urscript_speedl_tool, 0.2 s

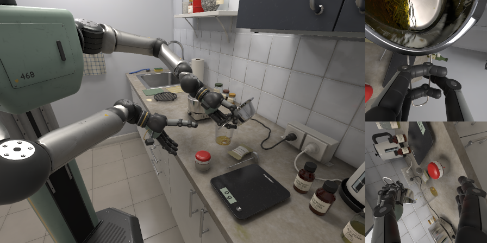R -1 381 562, 87 50 1, -49 85 18, 126, tips 0 -75 145, 23 74 147, 0 74 147, -23 74 147. L 190 321 571, 69 44 -57, 37 -90 -25, 0, tips 0 0 137, 23 22 112, 0 -16 148, -23 21 110. Camera 512, 0 48 87, 100 1 0

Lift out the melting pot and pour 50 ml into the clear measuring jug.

speedl(in_tool([0.000, 0.000, 0.000, 0.00, 0.00, 0.00]), a=5) # right
rq_move(0) # right
set_thumb([0.000, 0.000, 0.000]) # right
set_index([0.000, 0.000, 0.000]) # right
set_middle([0.000, 0.000, 0.000]) # right
set_ring([0.000, 0.000, 0.000]) # right
speedl(in_tool([0.000, 0.001, -0.003, -0.03, 0.00, 0.00]), a=5) # left
rq_move(255) # left
set_thumb([0.000, 0.000, 0.000]) # left
set_index([0.000, 0.000, 0.000]) # left
set_middle([0.000, 0.000, 0.000]) # left
set_ring([0.000, 0.000, 0.000]) # left
